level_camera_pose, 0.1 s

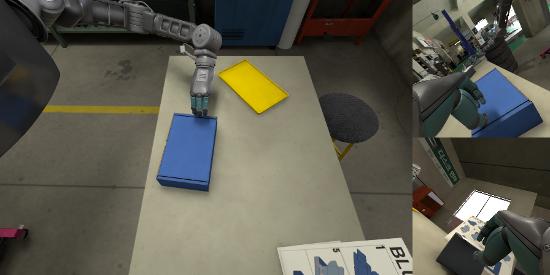R -78 585 -284, 73 53 43, 45 -85 29, 21, tips 15 29 125, 21 65 125, 4 65 125, -13 65 122. L -38 537 423, -4 97 -26, 12 26 96, 20, tips 15 -29 124, 21 -64 125, 4 -64 125, -12 -65 122. Base. Camera 667, -2 87 50, 100 2 0
R481646179573553543545415529021t500500500i500500500m500500500r500500500 L490634356496597474512526596020t500500500i500500500m500500500r500500500 B500500500

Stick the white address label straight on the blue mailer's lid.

R485647182572553544544415529013t500505500i500496500m500495500r500494500 Lt501501500
